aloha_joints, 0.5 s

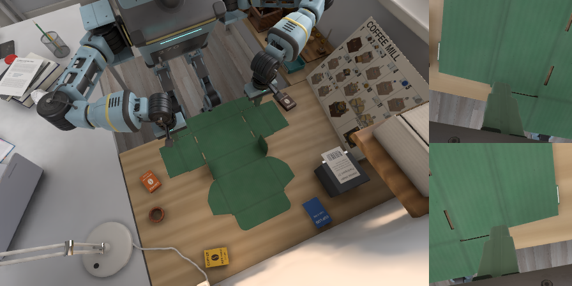R joints 128 42 -92 114 91 -89 72, 481 -170 49, 1 0 -100, 0 -100 0, 0. L joints 147 43 -115 116 99 -73 69, 478 188 49, 2 -2 -100, 1 -100 2, 0. Torso joints 263. Base. Camera 894 -137 816, -39 11 -91, 41 91 -6
[2.566, 0.743, -2.001, 2.020, 1.735, -1.281, 1.207, 0.00, 2.241, 0.737, -1.603, 1.991, 1.592, -1.548, 1.257, 0.00, 0.263, 0.000, 0.000, 0.000]

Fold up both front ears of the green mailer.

[2.537, 0.833, -2.079, 2.174, 1.613, -1.222, 1.285, 0.00, 2.168, 0.845, -1.641, 2.151, 1.502, -1.501, 1.314, 0.00, 0.262, 0.000, 0.000, 0.000]
